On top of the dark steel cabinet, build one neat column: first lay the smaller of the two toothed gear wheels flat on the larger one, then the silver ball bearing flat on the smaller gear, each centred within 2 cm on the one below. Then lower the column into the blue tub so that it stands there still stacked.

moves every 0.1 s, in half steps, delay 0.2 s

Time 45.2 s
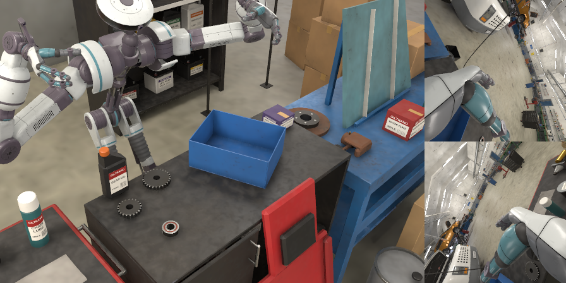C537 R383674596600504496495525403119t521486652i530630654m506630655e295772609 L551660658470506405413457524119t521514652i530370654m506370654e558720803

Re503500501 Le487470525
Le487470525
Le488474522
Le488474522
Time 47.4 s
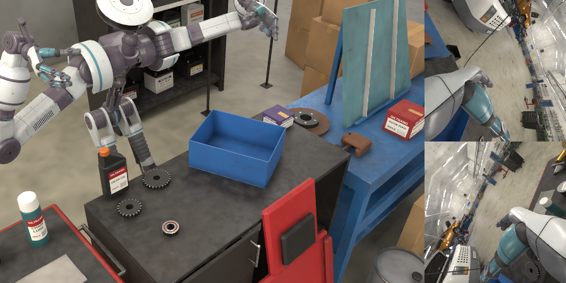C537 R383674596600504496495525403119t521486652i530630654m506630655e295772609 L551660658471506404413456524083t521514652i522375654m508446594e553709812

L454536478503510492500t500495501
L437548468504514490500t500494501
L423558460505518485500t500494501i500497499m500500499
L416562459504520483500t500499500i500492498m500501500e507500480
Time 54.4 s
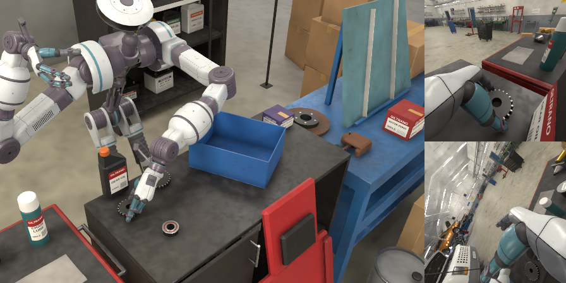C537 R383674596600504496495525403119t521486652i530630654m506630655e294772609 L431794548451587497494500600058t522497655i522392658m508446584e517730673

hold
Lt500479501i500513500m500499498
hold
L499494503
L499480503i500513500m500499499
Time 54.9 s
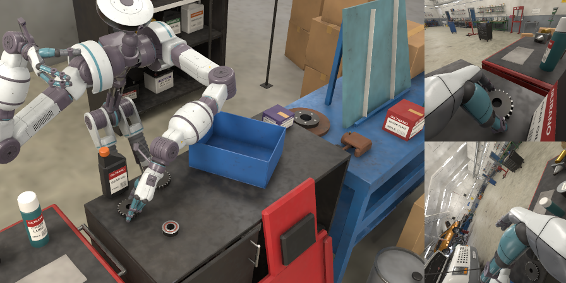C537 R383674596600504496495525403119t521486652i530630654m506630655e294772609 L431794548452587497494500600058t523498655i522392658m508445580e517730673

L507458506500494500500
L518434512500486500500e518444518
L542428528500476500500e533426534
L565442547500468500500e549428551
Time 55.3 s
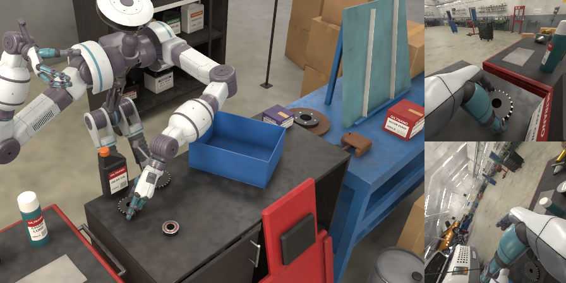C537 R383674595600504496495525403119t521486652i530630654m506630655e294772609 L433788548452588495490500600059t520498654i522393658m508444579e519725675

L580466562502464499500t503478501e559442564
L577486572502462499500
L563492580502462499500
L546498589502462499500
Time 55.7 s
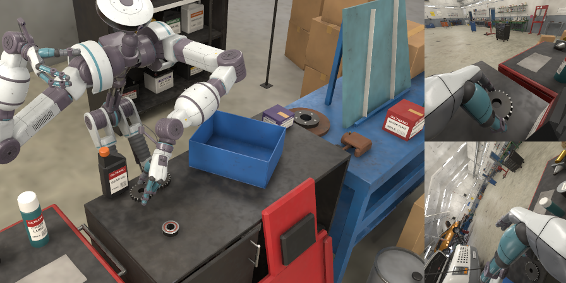C537 R383674596600504496495525403119t521486652i530630654m506630655e294772609 L447780559454587484467500594059t521498654i522393658m508444579e530713686

L525496598502462499500e539486551
L511498606502462499500e532486545
L503508596502468499500e522494532
L501522580504474498500e514508518
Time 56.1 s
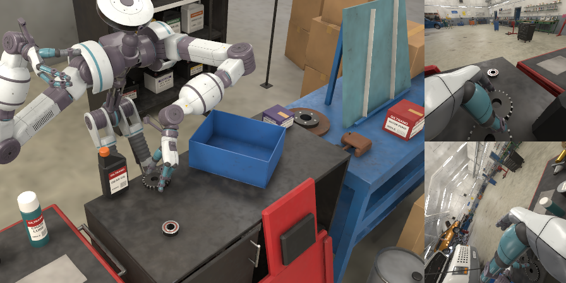C537 R384674596600504496495525403119t521486652i530630654m506630655e294772609 L454780577460587472443500582059t521498654i522393658m508444579e539712698

L499532550504484498500e507514506
L497532525504492498500e501514497
L499522507t504478501i501511500e498510494
L499510503e496502495
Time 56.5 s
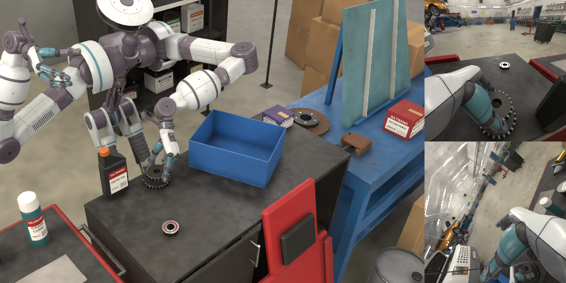C537 R384674596600504496495525403119t521486652i530630654m506630655e294772609 L454785588464587467432500574059t521498654i522393658m508444579e542714700

hold
hold
hold
hold
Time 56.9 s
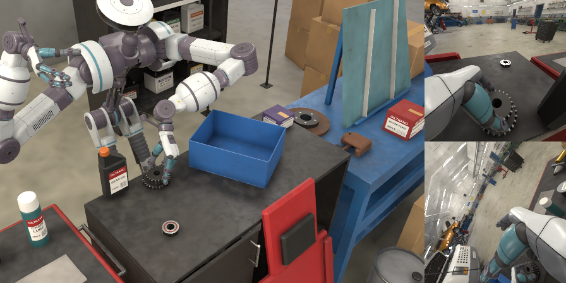C537 R383674596600504496495525403119t521486652i530630654m506630655e294772609 L454786589464588468432500574059t522498655i522393658m508444579e541715700

L499500503
L496504506498500501500
L497506508
L498506505
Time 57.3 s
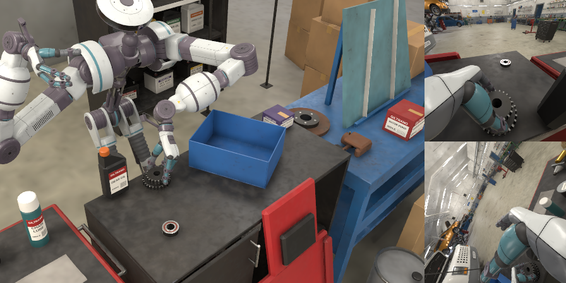C537 R383674596600504496495525403119t521486652i530630654m506630655e294772609 L454787589464588468432500574059t523498655i522393658m508444579e541715700

L499506503
L499508503
L499508503
L500496500
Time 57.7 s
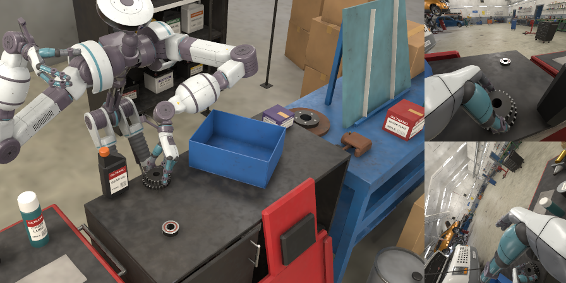C537 R383674596600504496495525403119t521486652i530630654m506630655e294772609 L453789589464587467432500574059t523498655i522393658m508444579e542717700

L500496500
L500496500
hold
hold
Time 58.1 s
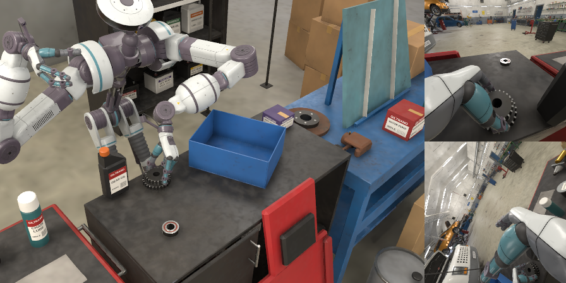C537 R383674596600504496495525403119t521486652i530630654m506630655e294772609 L453789590464587467432500574059t523498655i522393658m508444579e542717700

hold
hold
hold
Lt501477501i500511500
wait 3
L501492502
L500474500
L503454492500496500500
L510436468498488501500e487464490
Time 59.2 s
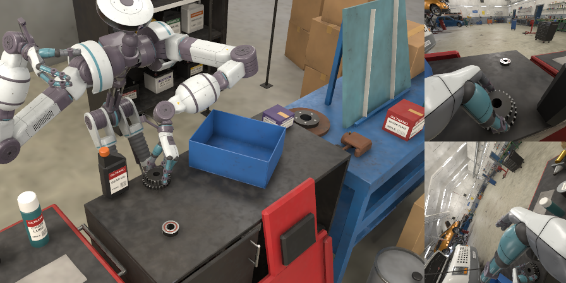C537 R384674596600504496495525403119t521486652i530630654m506630655e294772609 L453787590464587467432500574059t522498655i521393658m508444579e542717700

L519438442496478502500e477468475
L529454412493470503500e465486456
L533478397493464503500e454504441
L536494390493462503500e446518432
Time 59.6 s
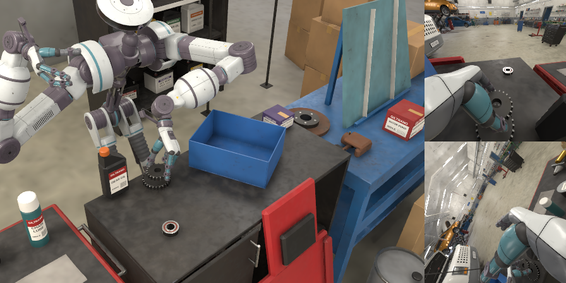C537 R383674596600504496495525403119t521486652i530630654m506630655e294772609 L457776579468586460423501564059t522498655i521393658m508444579e538711695

L535496390491460504500e441518431
L535498392490460502500e437520431
L532500394490460502500e430522430
L532508394490462502500e425530429
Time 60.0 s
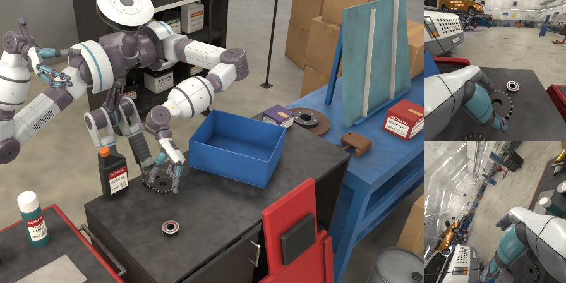C537 R384674596600504496495525403119t521486652i530630654m506630655e294772609 L464776559475583451411500545059t522498655i521393658m508444579e530714686

L528520400490466502500e430560436
L521534420492472501500e442590448
L512542445494480500500e454602463
L507538469e473588483
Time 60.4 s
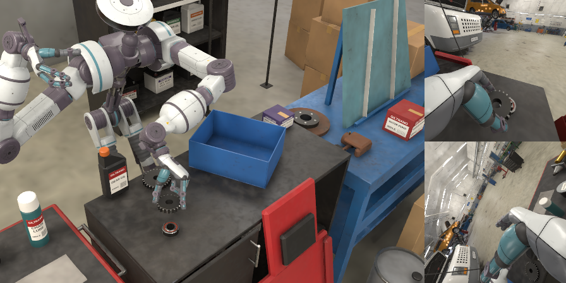C537 R383674596600504496495525403119t521486652i530630654m506630655e294772609 L470778538487580442402500522059t522498655i521393658m508444579e516721672

L502528488e486566493
L499512498
hold
hold
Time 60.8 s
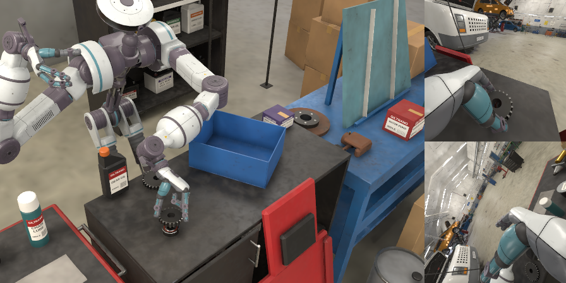C537 R383674596600504496495525403119t521486652i530630654m506630655e294772609 L471786532490580440401500516059t522498655i521393658m508444579e509738667

hold
L500484504
L498466512
L491448532502502499500
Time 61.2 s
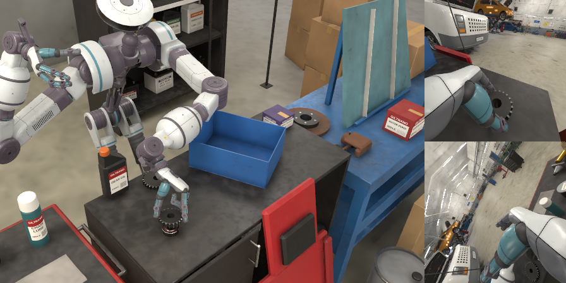C537 R383674596600504496495525403119t521486652i530630654m506630655e294772609 L471786532491579440401500516059t522498655i521393658m508444579e509739667

L484442554504504500500e533468521
L477444581506506500500e545464531
L472454598506510500500e549468536
L468476611508512499500e554480542
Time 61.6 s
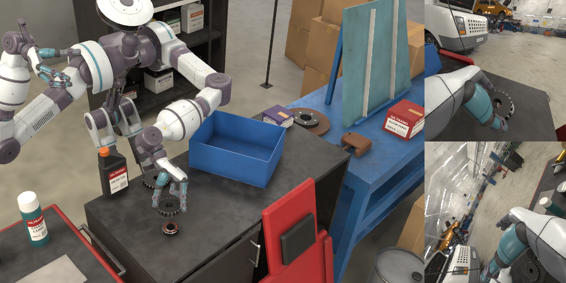C537 R383674596600504496495525403119t521486652i530630654m506630655e294772609 L469777539490580441401500517059t522498655i521393658m508444579e513736670

L468492615510512498500e550488542
L466510616512512497500e545496540
L465516614512512497500e539500536
L466526611511510500500e533506534
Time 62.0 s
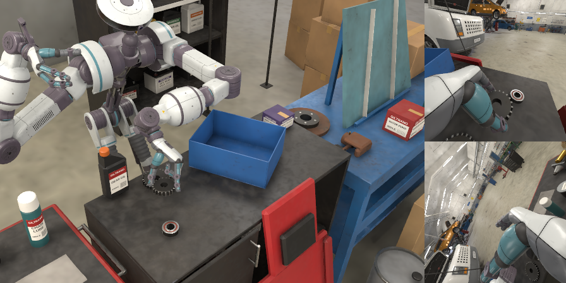C537 R383674596600504496495525403119t521486652i530630654m506630655e294772609 L462774564487583446403501525059t522498655i521393658m508444579e525731680

L468532606511510500500e530510531
L474534589509508501500e523512525
L479538569508506499500e515518515
L489536541506504500500e506518508
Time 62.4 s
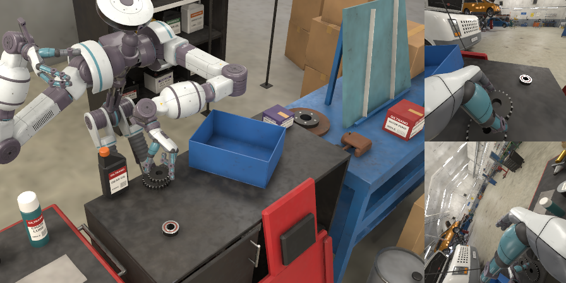C537 R383674596600504496495525403119t521486652i530630654m506630655e294772609 L456780584484586452405500532059t522498655i521393658m508444579e531733686

L493532520e502514504
L498518505
hold
hold
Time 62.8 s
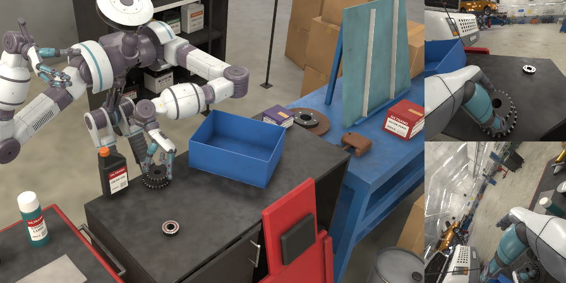C537 R383674596600504496495525403119t521486652i530630654m506630655e294772609 L454786590484587454406500533059t522498655i521393658m508444579e533736687

hold
L501496502
L499498503
L497500503
L495504504
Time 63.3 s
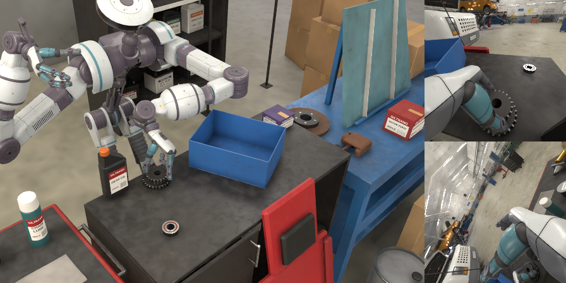C537 R383674596600504496495525403119t521486652i530630654m506630655e294772609 L454787590484587454406500533059t522498655i521393658m508444579e532737687

L495504504
L495506504
L497506503
L499508503
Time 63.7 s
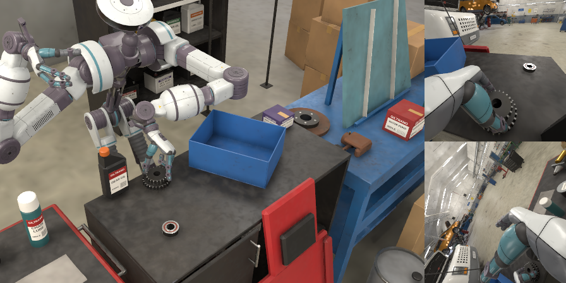C537 R383674596600504496495525403119t521486652i530630654m506630655e294772609 L453788590484587454406500533059t522498655i521393658m508444579e532738687

L501496502
Lt500478500i501511500
L499496498
hold
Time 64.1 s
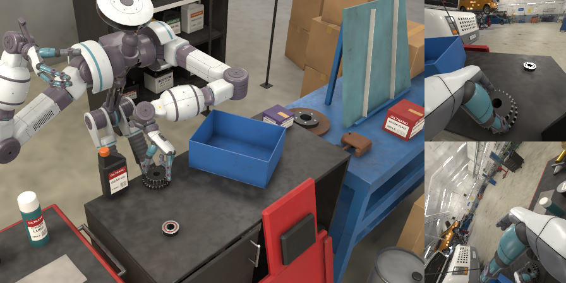C537 R384674596600504496495525403119t521486652i530630654m506630655e294772609 L453788591483587454406499533059t523498655i521393658m508444579e532738687

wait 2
L498500501t501480501i500505500
Lt500491501i500504501
Lt500501500i500499500
hold
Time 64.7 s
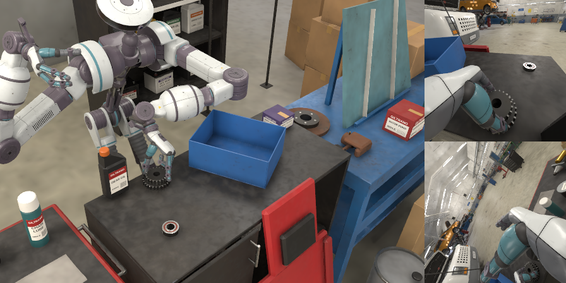C537 R383674596600504496495525403119t521486652i530630654m506630655e294772609 L453789590483587454406500533059t522498654i521393658m508444579e532738687

Lt500502500
Lt500501500i500499500
Lt500502500i500498499
Lt500507500i500493499m500501502
Lt500511498i500487497m500501507
Lt500510498i500481496m500500507
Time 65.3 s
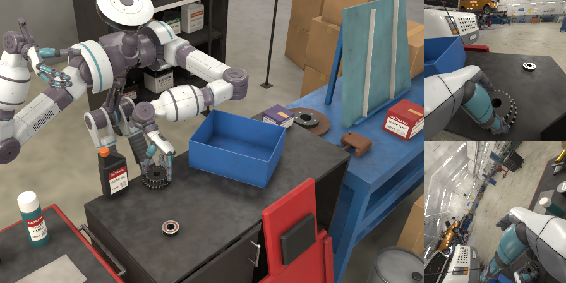C537 R383674596600504496495525403119t521486652i530630654m506630655e294772609 L453788590484587454406500533063t522501654i521391658m508444579e532738687

Lt500507498m500500508
Li500490497m500500507
Lm500501506
Lt500501500i500497499
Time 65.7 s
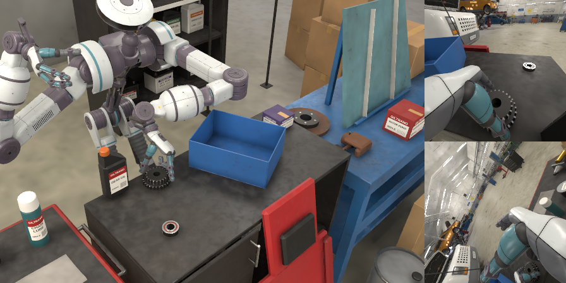C537 R383674596600504496495525403119t521486652i530630654m506630655e294772609 L453788590484587454406500533082t522512652i521375654m508445588e532738687

Lt500501500i500496499m500500502
hold
hold
hold
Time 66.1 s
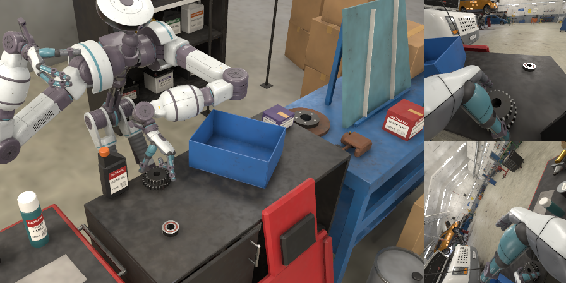C537 R383674596600504496495525403119t521486652i530630654m506630655e294772609 L453788590484587454406500533084t522514652i521372653m508446593e532738687

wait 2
L501480497t500497501i500502501
L504462490t500494502i500505502
L511446463500496500500t500491501i500509502e490466487
L519448431502492499500t500489500i500510501e476464473
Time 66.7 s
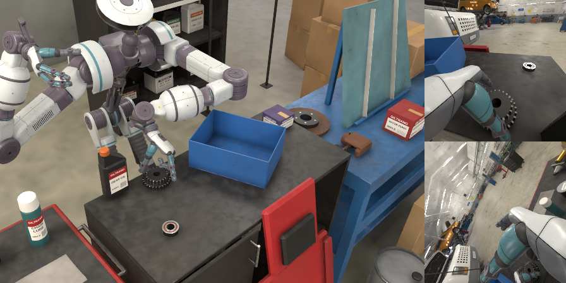C537 R383674596600504496495525403119t521486652i530630654m506630655e294772609 L453786590484587454406500533084t522513652i521371653m508446593e532737687

L525456403502488499500t500489500i500510500e462470461
L530472390499484498500t500490500i500510500e454482456
L532486385499482498500t500494500i500505500e448490452
L534492384499482498500t500495500i500505500e443494450
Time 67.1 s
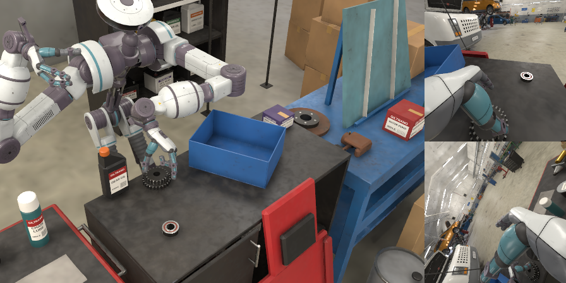C537 R383674596600504496495525403119t521486652i530630654m506630655e294772609 L456777579486588454404500529066t522501653i522383655m508446593e528732682

L534498384500482500500t500496500i500504500e435498447
L532502385497482499500t500494500i500506500m500500499e428502446
L531510387497484499500t499500500i500501500m500499500e425506449
L529520393497486499500t500498500i500503500m500500499e421510450
